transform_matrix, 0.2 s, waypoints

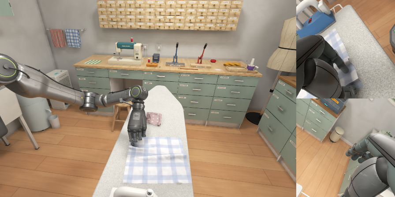R 708 44 1567, 0 0 -100, 100 0 0, 114, tips 18 -13 147, 25 124 148, 5 125 149, -15 125 145, -33 123 122. L 538 404 897, 0 -1 -100, -7 100 -1, 17, tips 18 -31 148, 18 -80 150, 8 -52 88, -12 -48 79, -26 -47 71. Camera 686 -169 1469, -11 87 -48, 99 14 1
right matrix: -0.001 1.000 -0.002 0.708 1.000 0.001 -0.002 0.044 -0.002 -0.002 -1.000 1.567; gripper: 0.114; thumb: 0.018 -0.013 0.147; index: 0.025 0.124 0.148; middle: 0.005 0.125 0.149; ring: -0.015 0.125 0.145; little: -0.033 0.123 0.122
left matrix: -0.997 -0.071 -0.002 0.538 -0.071 0.997 -0.011 0.404 0.003 -0.010 -1.000 0.897; gripper: 0.017; thumb: 0.018 -0.031 0.148; index: 0.018 -0.080 0.150; middle: 0.008 -0.052 0.088; ring: -0.012 -0.048 0.079; little: -0.026 -0.047 0.071

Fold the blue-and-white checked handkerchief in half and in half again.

right matrix: 0.000 1.000 -0.003 0.709 1.000 0.000 -0.003 0.044 -0.003 -0.003 -1.000 1.567
left matrix: -0.997 -0.072 -0.003 0.538 -0.072 0.997 -0.004 0.402 0.003 -0.004 -1.000 0.894; gripper: 0.011; thumb: 0.017 -0.035 0.148; index: 0.018 -0.073 0.150; middle: 0.008 -0.052 0.087; ring: -0.012 -0.048 0.078
